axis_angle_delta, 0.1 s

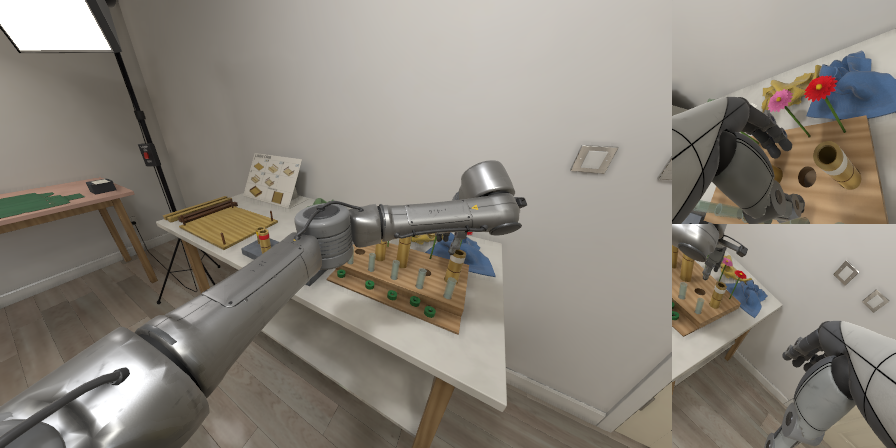R 413 -383 371, 0 0 -100, 100 0 0, 104, tips 9 -10 133, 25 112 135, 7 113 135, -11 113 131. L 768 -74 181, -2 1 -100, -94 -34 1, 52, tips 13 -17 134, 26 -85 136, 7 -86 136, -11 -44 71. Base. Head 21 27. Camera 141 29 522, 83 32 -45, 36 -93 0

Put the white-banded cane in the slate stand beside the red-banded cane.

right position: 0.0 0.0 0.0; rotation: 0.54 -0.78 0.30 0.1
left position: 1.7 -3.3 -0.8; rotation: -0.32 -0.94 -0.08 0.9; gripper: 5.3; thumb: 0.0 0.0 0.0; index: 0.0 0.0 0.0; ring: 0.0 0.0 0.0
base: 0.0 0.0 0.0
